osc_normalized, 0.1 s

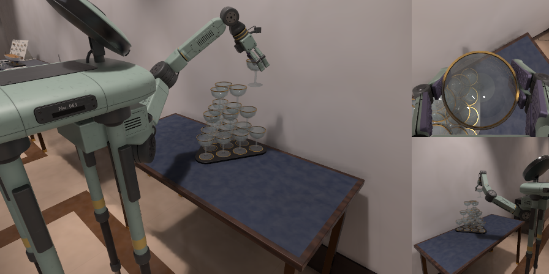R 849 -68 474, 49 -30 -82, -51 -86 1, 87. Base. Camera -186 -748 714, 64 63 -44, 69 -72 -3

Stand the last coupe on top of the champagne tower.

[-0.006, 0.137, 0.040, 0.000, 0.000, 0.000, -0.31, 0.000, 0.000, 0.000]
